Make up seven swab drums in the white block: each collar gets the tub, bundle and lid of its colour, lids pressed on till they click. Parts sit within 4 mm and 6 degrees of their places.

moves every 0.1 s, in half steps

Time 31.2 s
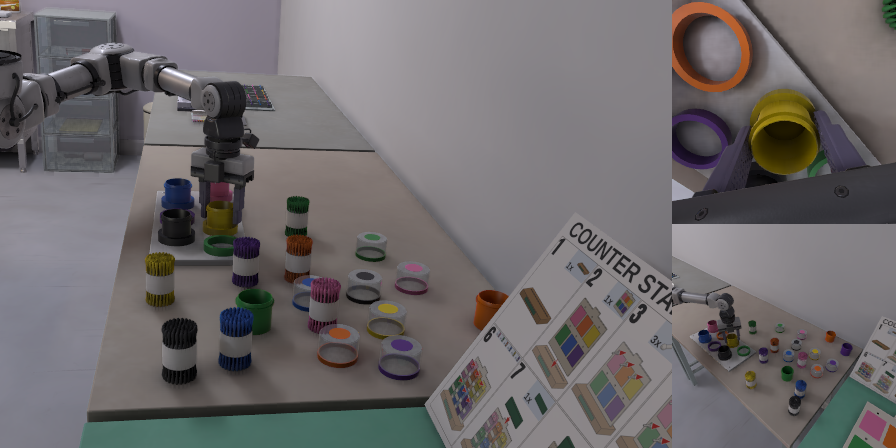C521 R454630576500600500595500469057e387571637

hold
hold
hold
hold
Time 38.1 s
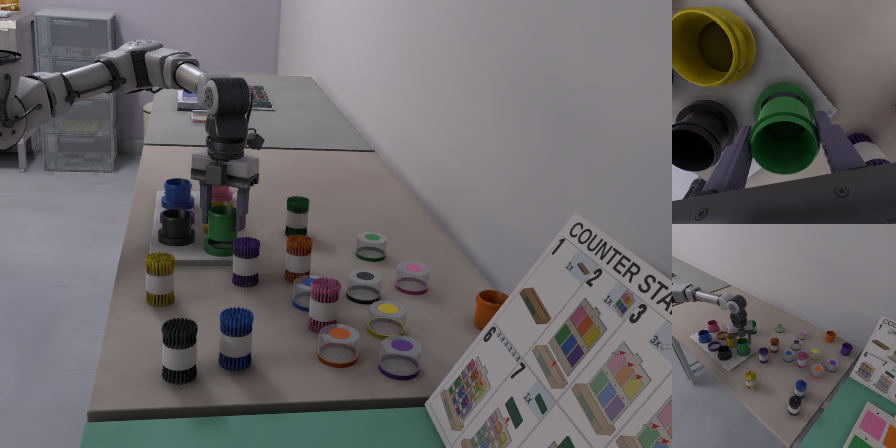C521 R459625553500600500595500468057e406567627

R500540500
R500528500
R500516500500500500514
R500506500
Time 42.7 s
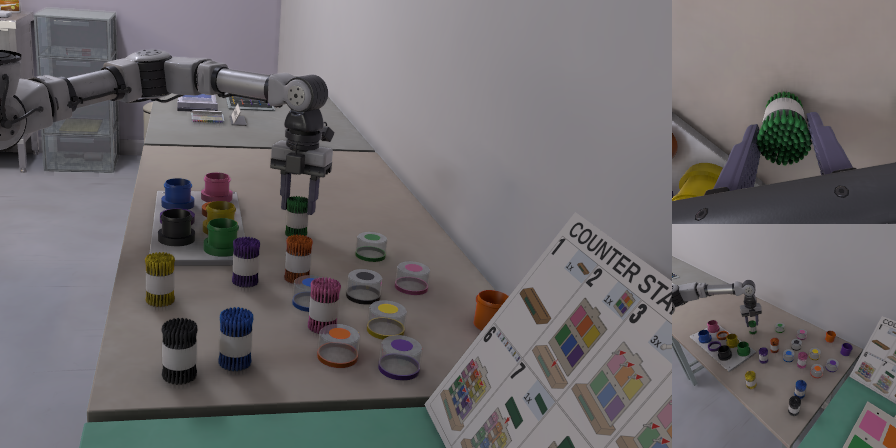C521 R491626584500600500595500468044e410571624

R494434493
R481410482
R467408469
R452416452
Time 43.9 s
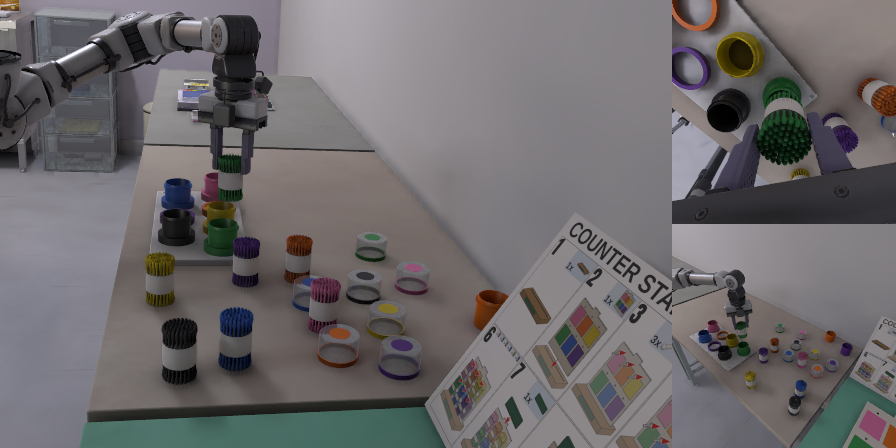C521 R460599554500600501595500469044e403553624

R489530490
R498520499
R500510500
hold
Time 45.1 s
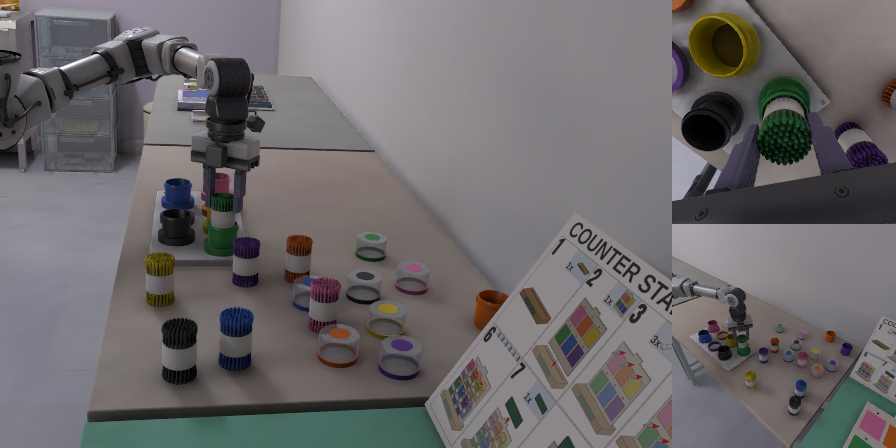C521 R459617553500600500595500469044e405561626

R500542500
R500522500500500500515
hold
hold
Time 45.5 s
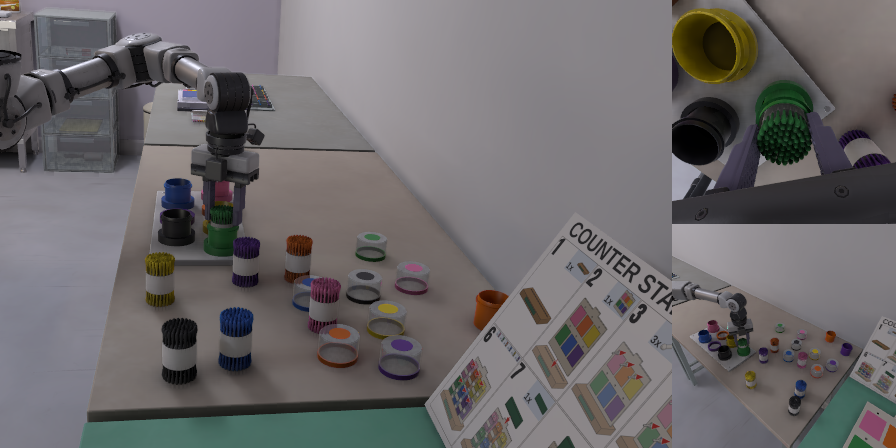C521 R458622553500600500595500469051e405563626

hold
hold
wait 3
R501468498
R497440490
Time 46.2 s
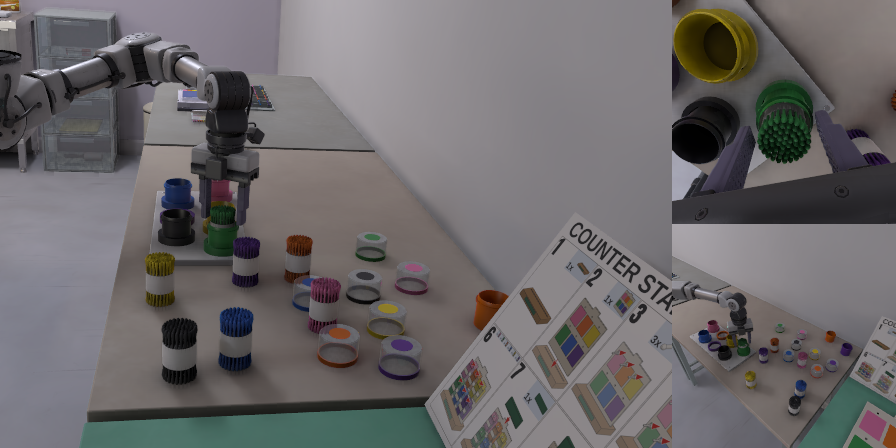C521 R459620553500600500595500469059e405562626

R484440458
R472460421
R466476402
R464488397
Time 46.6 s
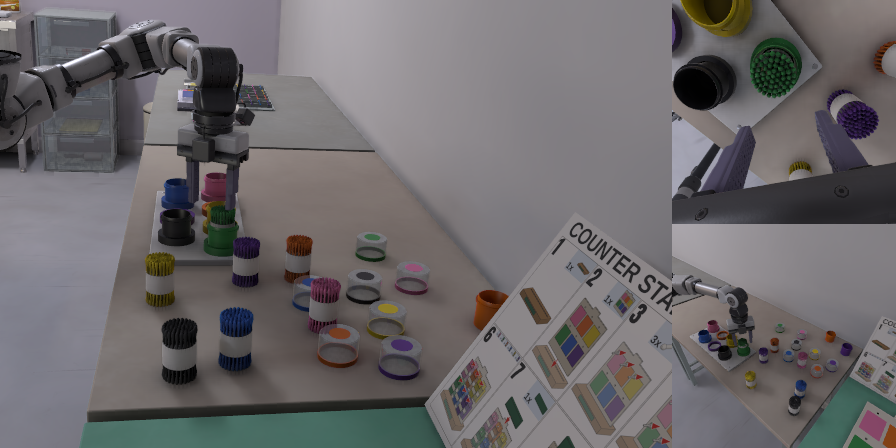C521 R454610539500600500595500469059e411555619

R462496396
R464502397
R464508397
R465516399
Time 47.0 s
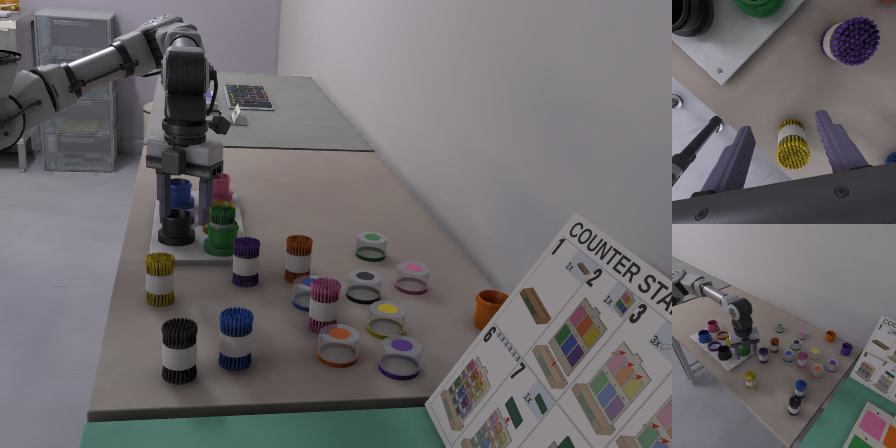C521 R446610518500600500595500469059e423551605

R471526417
R479530437
R487522465
hold
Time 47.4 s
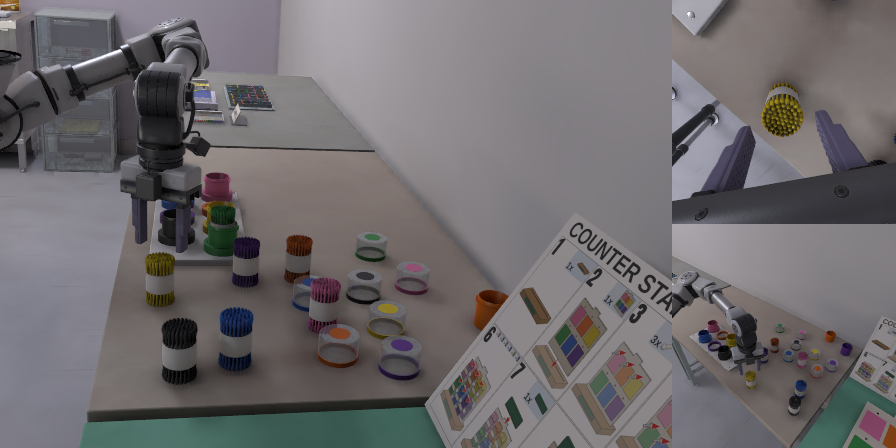C521 R441615504500600500595500469059e430551594

hold
hold
R499528504
R500552506
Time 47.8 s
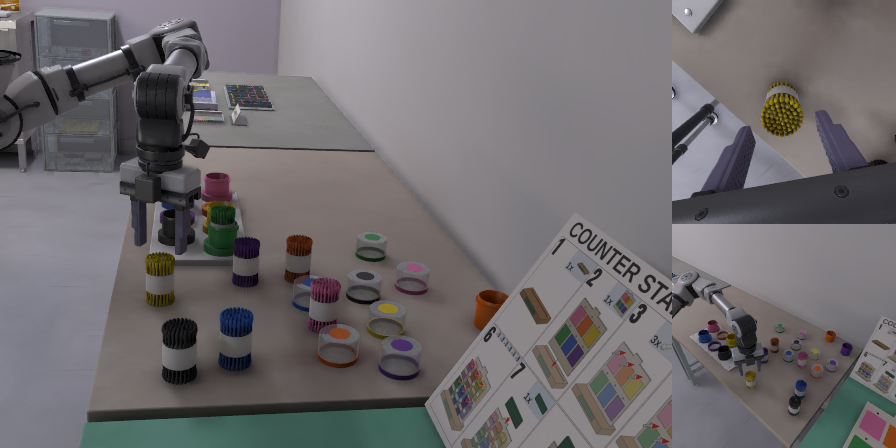C521 R441617504500600500595500469059e430552594

R500552506
R501536503
R500520500
hold
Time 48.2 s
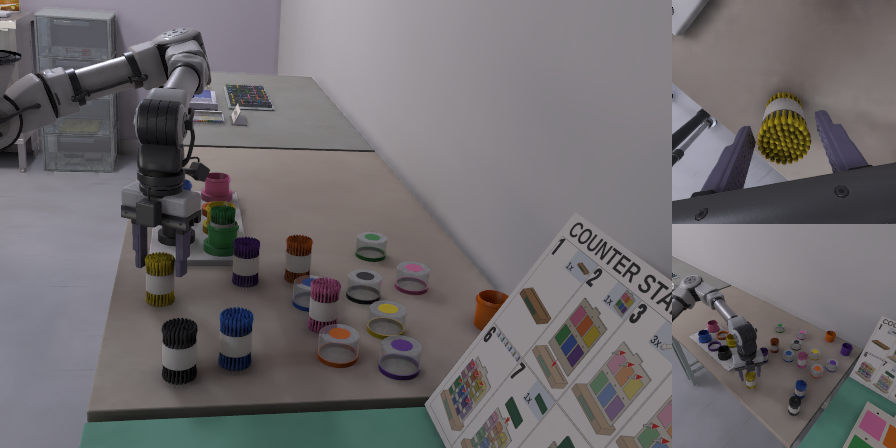C521 R441626505500600500595500469059e432556594

hold
R500498500500500500484
hold
R500500500
hold
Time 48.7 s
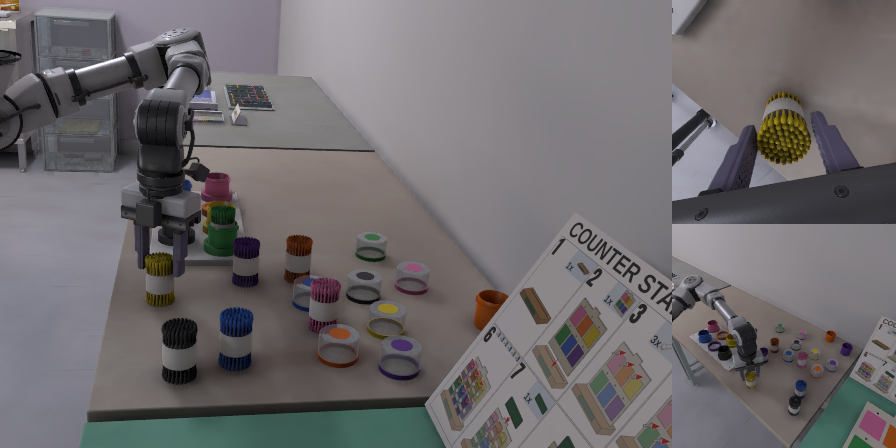C521 R441626505500600500595500469045e432556594

hold
hold
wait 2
R500468504
R502434511
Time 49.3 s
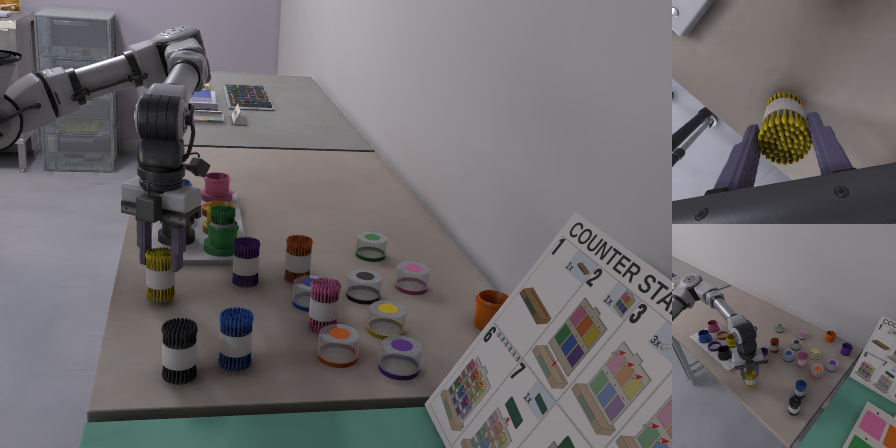C521 R441621505500600500595500469044e431555595

R506416534
R511418557e459480553
R515426580
R517440592500500500500
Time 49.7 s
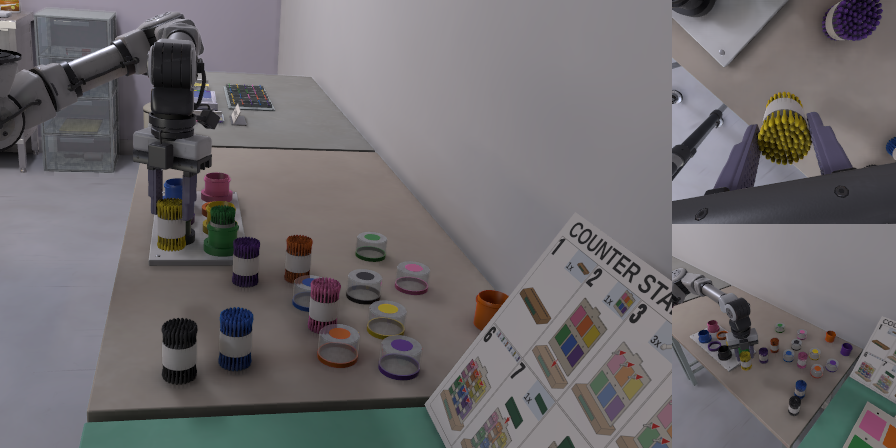C521 R444605518500600500595500469044e423550605

R519454599
R519464603
R521472606
R520480608
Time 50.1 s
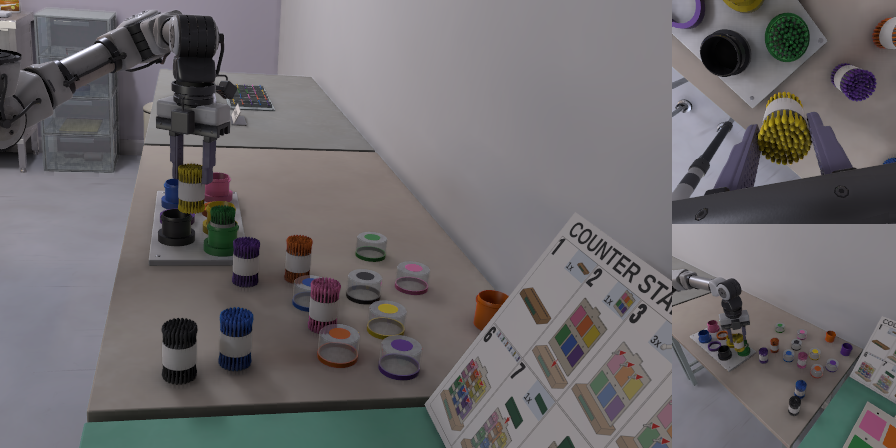C521 R448598540500600499595500468044e409552619

R520488608
R521496610
R521502610
R520506608
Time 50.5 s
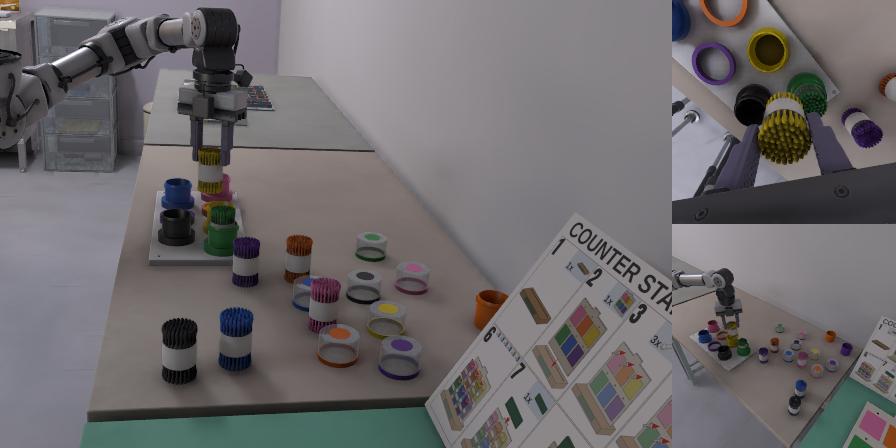C521 R452597563500600499595500469044e396557630

R516514594e443502528
R513520573e451488518
R508526541e471494510
R503528516
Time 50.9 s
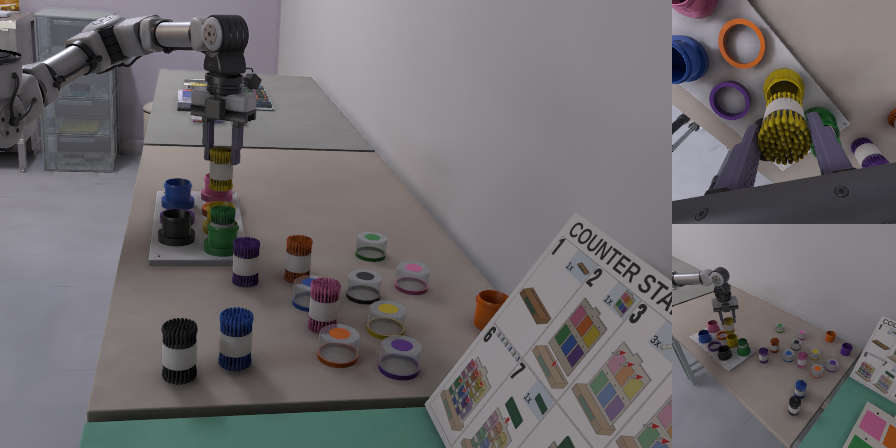C521 R454602576500600500595500469044e387557634

R502520501
R501508498
hold
hold
hold
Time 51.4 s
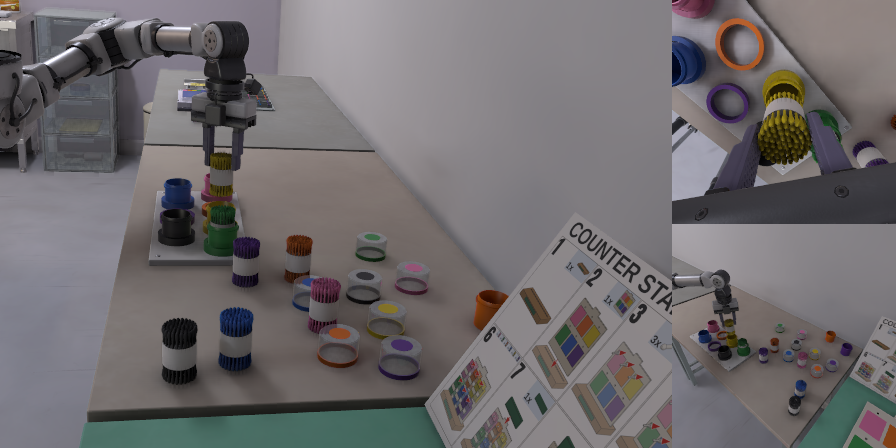C521 R454603575500600500595500469044e387558634

R499518502
R499538502
R500550500
R502552501
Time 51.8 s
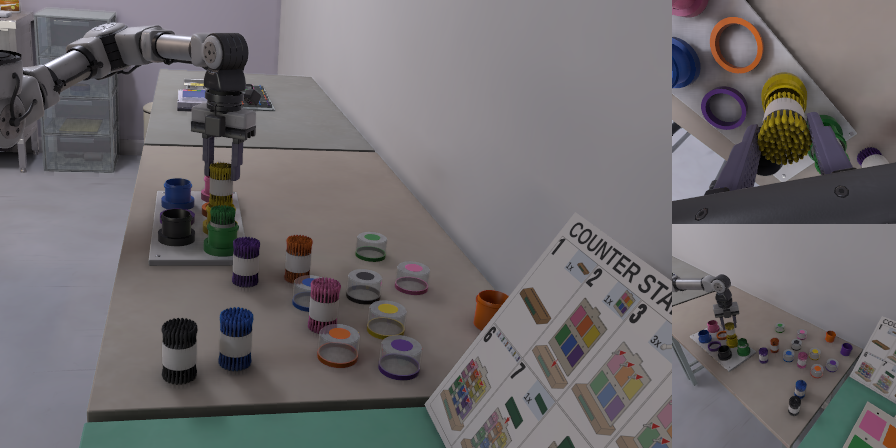C521 R454610576500600500595500469044e387561635

R500558500
R500558500
R500542500
R500520500501500498515
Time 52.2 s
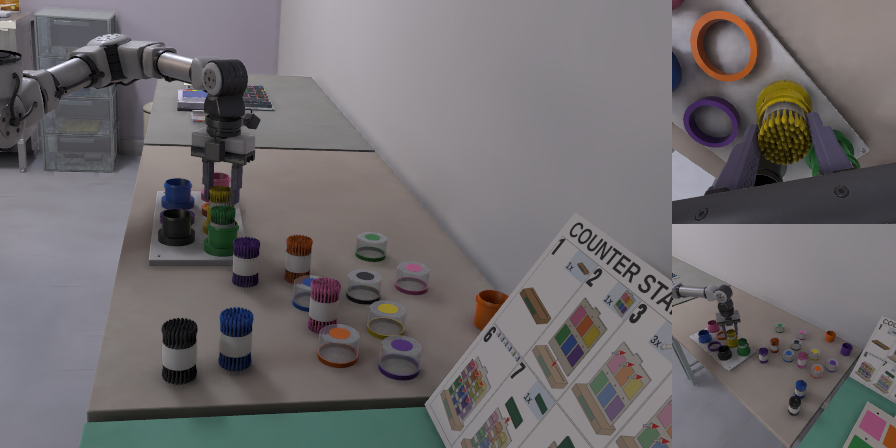C521 R454621576500600500595500469044e387567636

R500506500
R500502500500500500500
hold
hold
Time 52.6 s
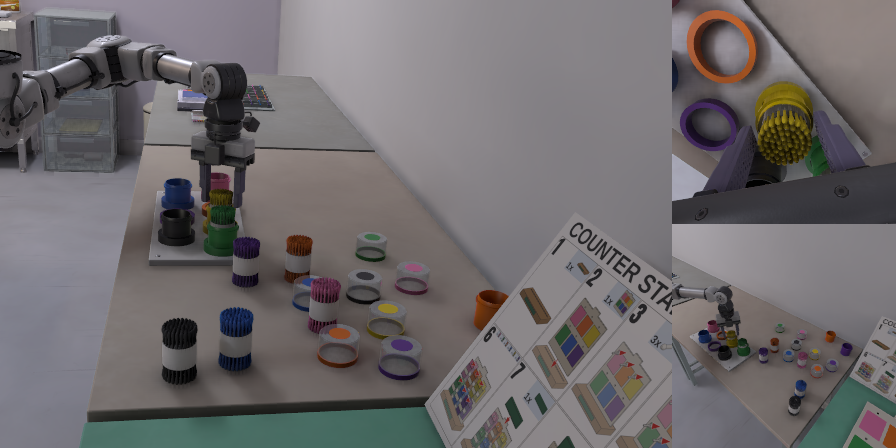C521 R454622576500600500595500468059e387567636

hold
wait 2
R501468498
R506440489
R523442460
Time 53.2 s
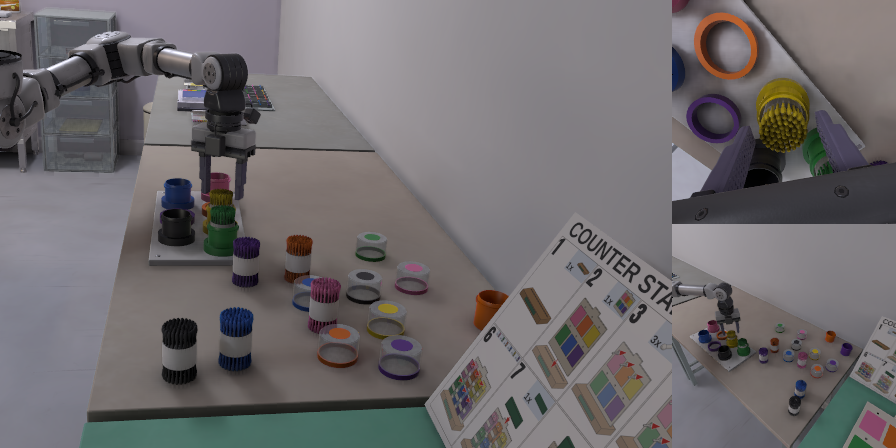C521 R455616575500600500595500469059e387564636

R544466429
R554482411
R557488408
R556492408
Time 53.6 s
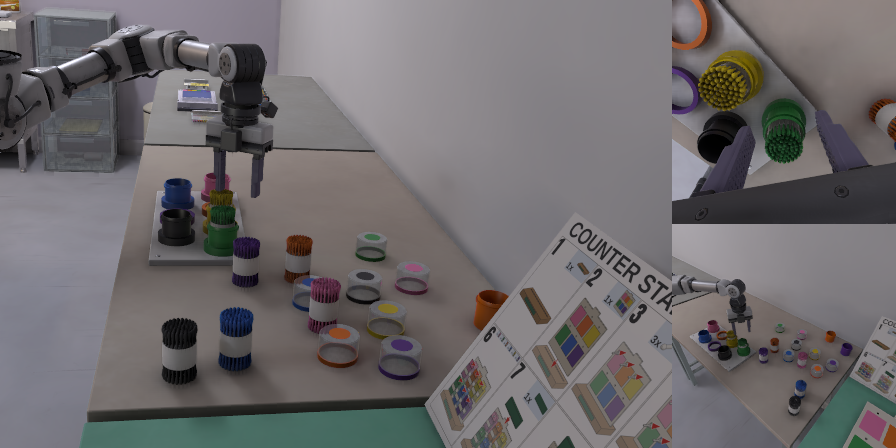C521 R465610558500600500595500468059e405559626

R558494406
R558496406
R556498408
R556500408
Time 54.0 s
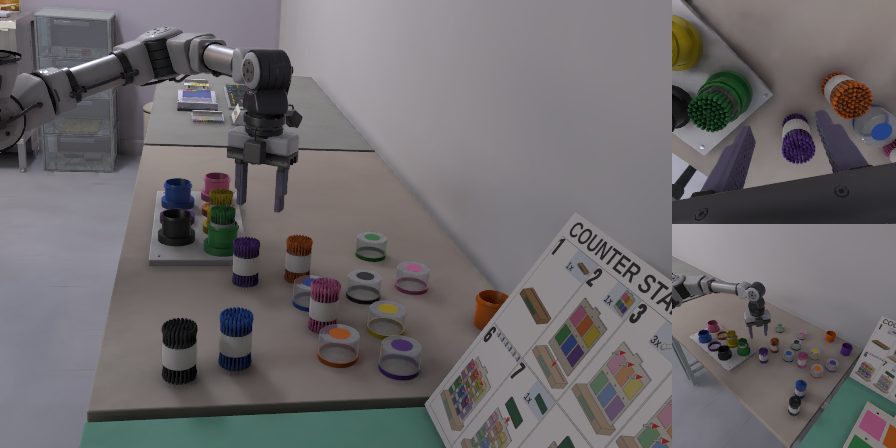C521 R477609539500600500595500469059e421558610

R557500408
R557502408
R557504408
R556506408
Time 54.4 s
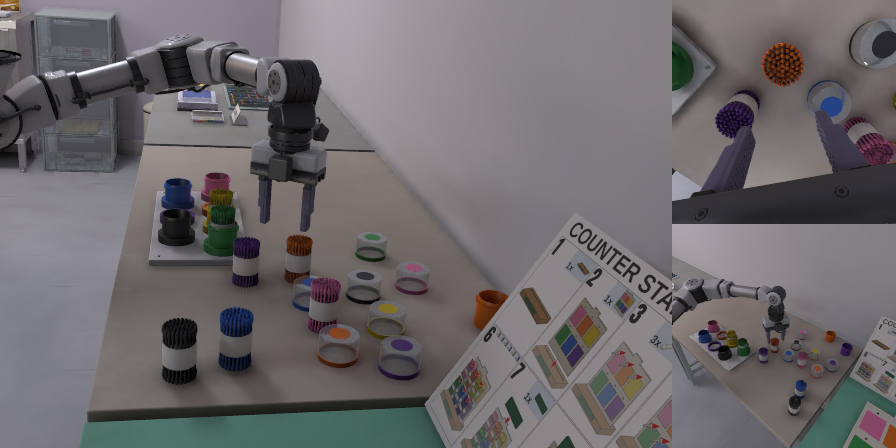C521 R489610519500600500595500469059e434558591

R556508408
R557512410
R555518414
R547524424
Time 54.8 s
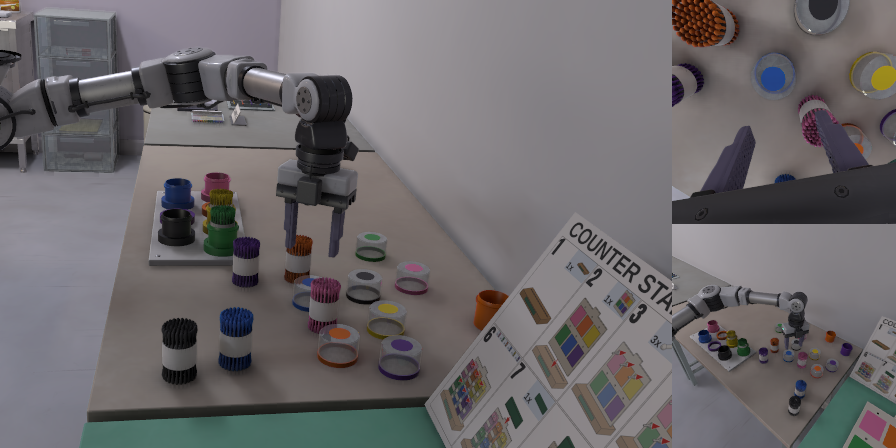C521 R501612500500600500595500469059e442561569

R537526441
R523518468
hold
hold
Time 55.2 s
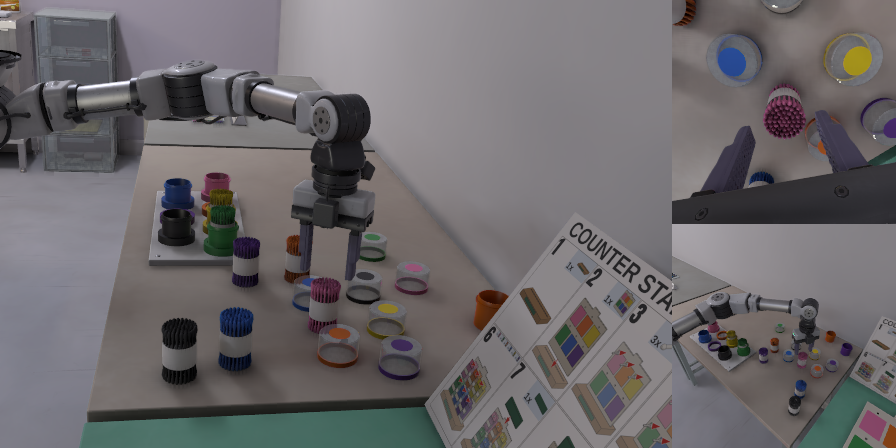C521 R506615492500600500595500468059e444564559

R499500502500500500500
R500500500
hold
R500504500
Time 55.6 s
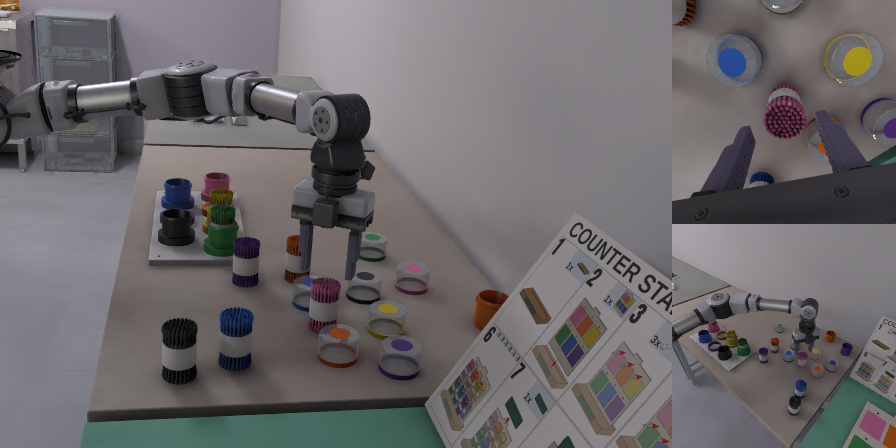C521 R506615492500600500595500468059e444564559

R501526498
R501548498
R501550498
R500538500
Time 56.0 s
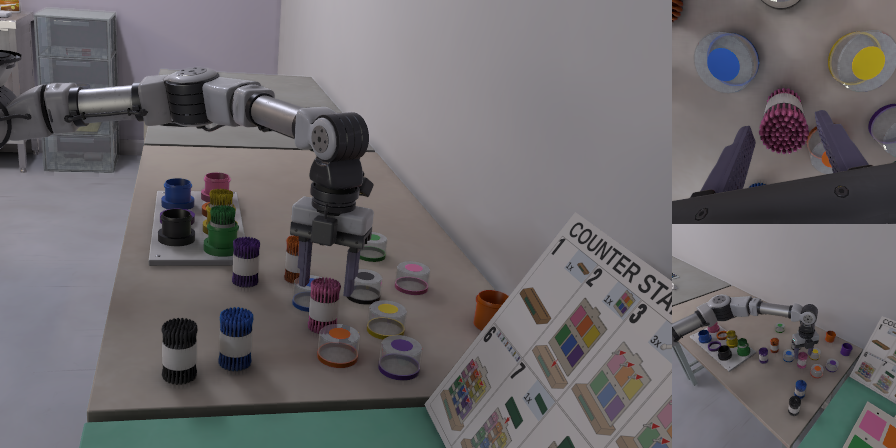C521 R506623492500600500595500468059e445568559

R500518500
hold
R500500500
R500500500500500500484
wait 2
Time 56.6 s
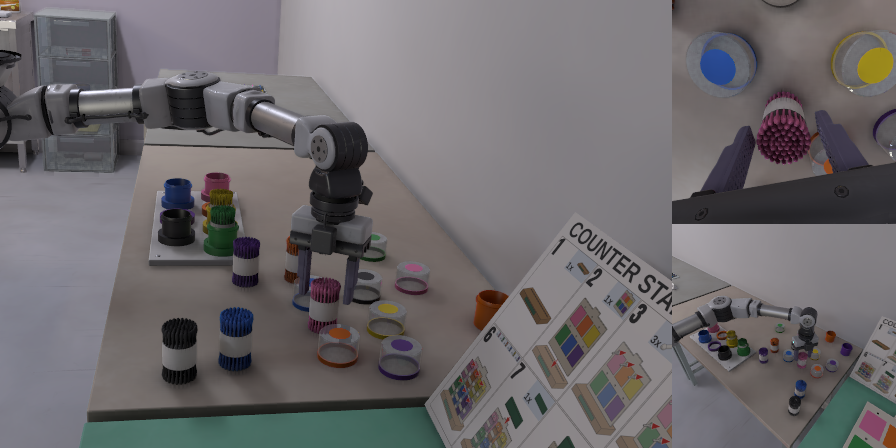C521 R506625492500600500595500469059e445569559

hold
hold
hold
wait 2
R499468504
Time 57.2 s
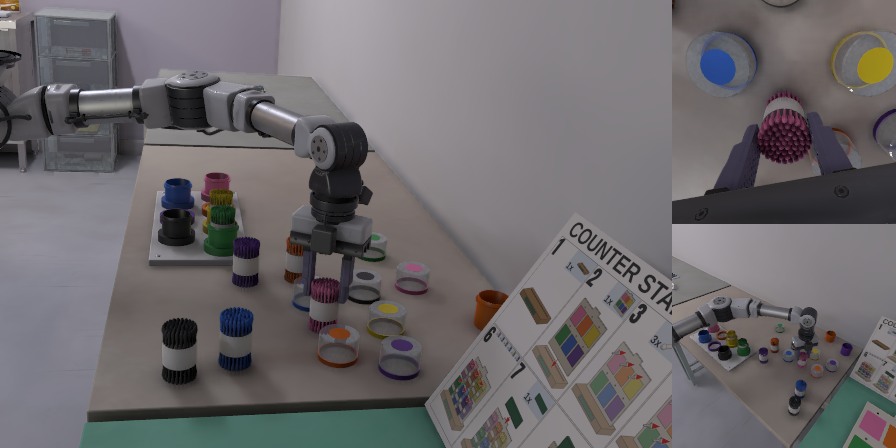C521 R506625492500600500595500469044e445569559

R495434509
R488410527
R478408547
R471418568
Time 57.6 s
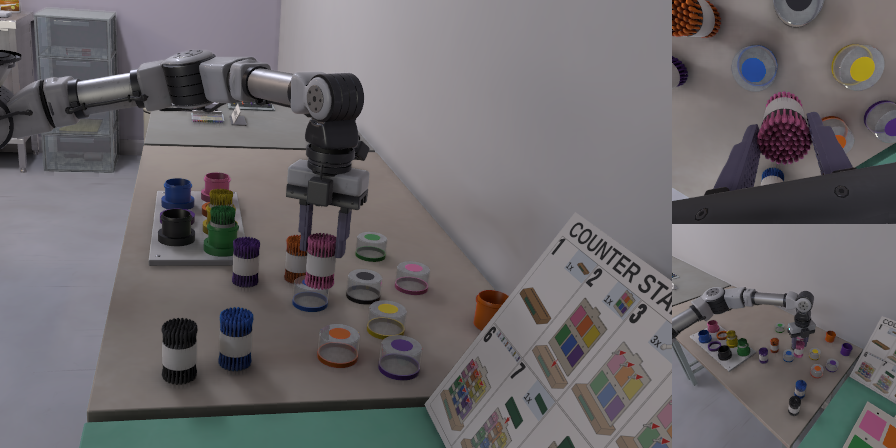C521 R503607499501600500595499469044e443561565

R463432578
R459446587
R456458595
R455472598
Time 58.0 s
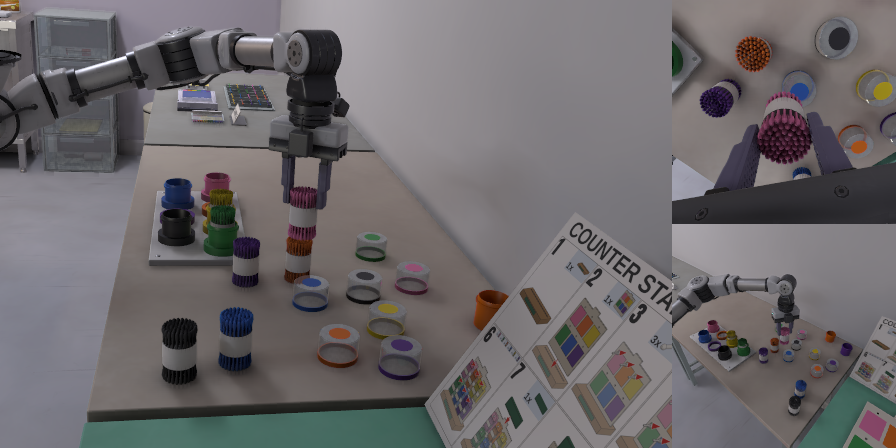C521 R494596518501600500595499469044e436553583

R452482600
R452490602
R453496604
R454500602
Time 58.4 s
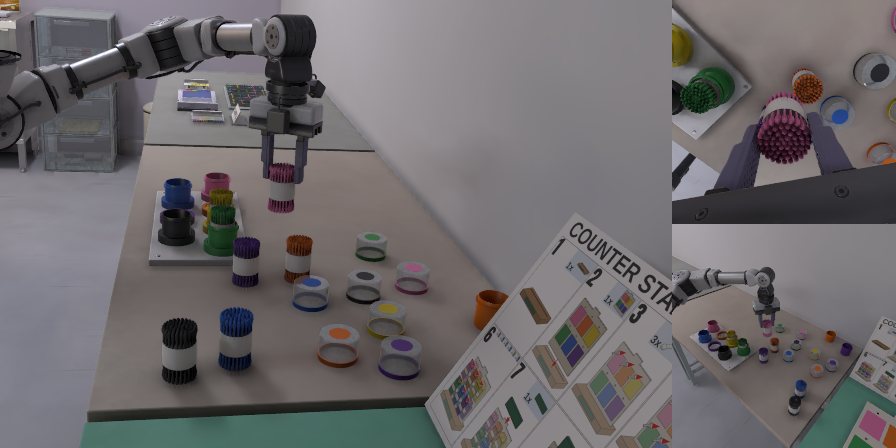C521 R484595539501600500595500469044e425552603

R454502602
R454502602
R452502602
R452502602
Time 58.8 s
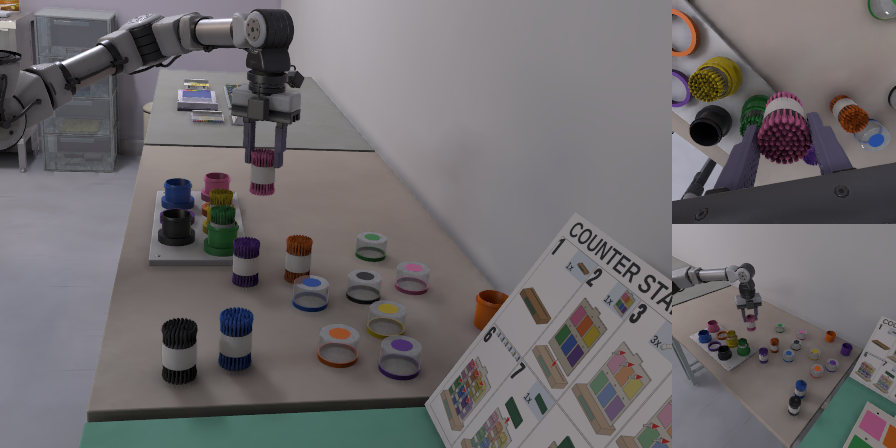C521 R474595560500600500595500469044e410553619

R454502602
R454504602
R452504602500500500500
R452504602
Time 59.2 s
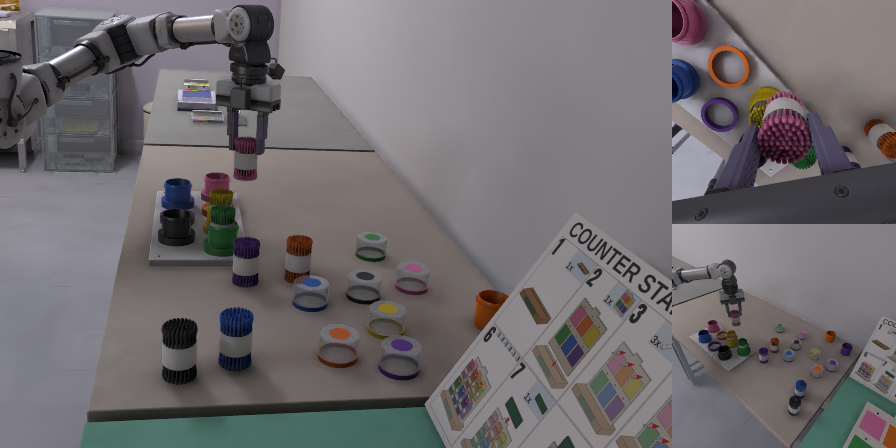C521 R464596581501600500595499468044e393556631

R452504602e412502536
R454506602e407488527
R452506602e411494522
R454506602
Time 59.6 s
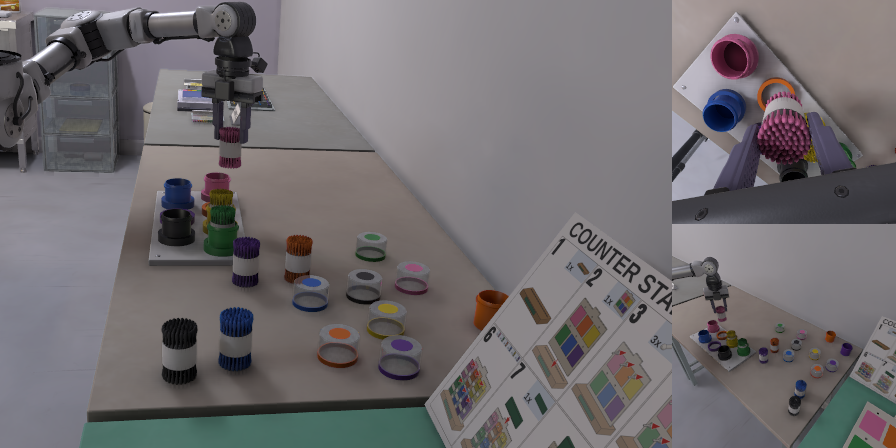C521 R454597603500600500595500468044e374556638

R454510600
R459514587
R466518568e447502506
R481522540e465482498
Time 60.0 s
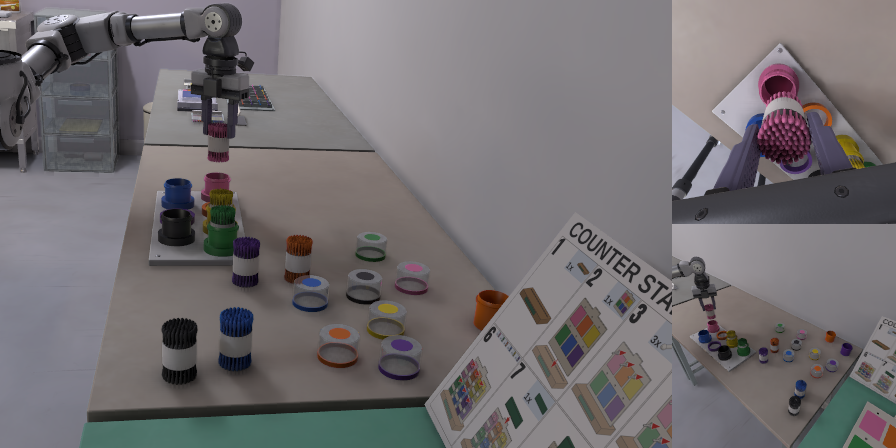C521 R446600620500600500595500469044e360560640

R494526515e482486497
R499518502
R500508500
R500502500
hold
